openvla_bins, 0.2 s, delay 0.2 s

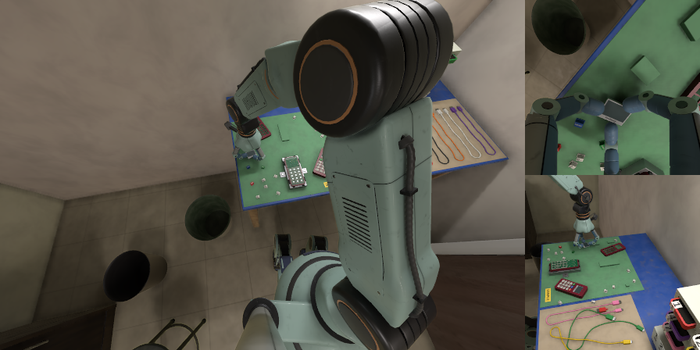R -49 -82 705, 0 41 91, 91 -38 17, 29, tips 0 -20 131, 21 11 132, -22 11 132. Base. Camera 619, 0 -41 -91

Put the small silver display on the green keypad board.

171 135 115 128 134 143 25 128 128 128 128 128 128 129 129 128 128 128 128
